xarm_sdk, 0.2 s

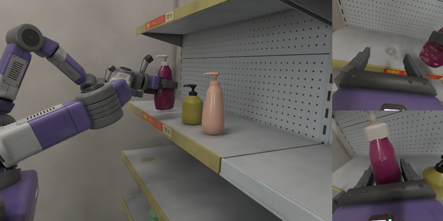R 659 205 451, 92 36 -14, 36 -93 0, 68. L 573 381 398, 98 0 -21, 0 -100 0, 94. Camera 256 -775 534, 37 91 -18, 93 -37 1
right.set_servo_cartesian([659.1, 204.9, 451.0, -178.6, -82.1, 19.7])
right.set_gripper_position(616)
left.set_servo_cartesian([572.8, 380.8, 398.2, -180.0, -78.0, -0.2])
left.set_gripper_position(848)

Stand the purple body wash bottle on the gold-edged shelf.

right.set_servo_cartesian([702.1, 221.0, 441.2, -179.9, -82.2, 21.0])
right.set_gripper_position(561)
left.set_servo_cartesian([572.3, 380.8, 398.5, -180.1, -78.0, -0.2])
left.set_gripper_position(850)
